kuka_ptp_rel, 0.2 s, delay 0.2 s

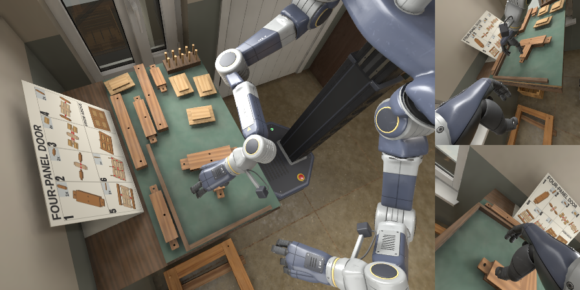R joints -12 67 -73 66 20 -84 76, 559 127 78, 10 -1 -100, 99 -6 10, 65, tips 15 7 124, 24 87 126, 7 87 125, -10 40 66, -21 39 60. L joints 75 54 -48 91 77 -100 -45, 441 388 143, 0 0 -100, -71 71 0, 46, tips 15 -16 124, 24 -77 125, 6 -77 125, -10 -40 66, -22 -39 60. Torso joints 541. Base. Camera 662 259 825, -23 -32 -92, -90 42 8

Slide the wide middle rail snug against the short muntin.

R: PTP_REL {A1 7.45, A2 -0.67, A3 -0.55, A4 4.10, A5 7.37, A6 7.08, A7 -15.12}
R: GRIP(68.0)
L: PTP_REL {A1 0.07, A2 -0.13, A3 -0.06, A4 -0.06, A5 -0.07, A6 0.07, A7 -0.17}
L: GRIP(46.4)
SET_torso({t1 1.0})
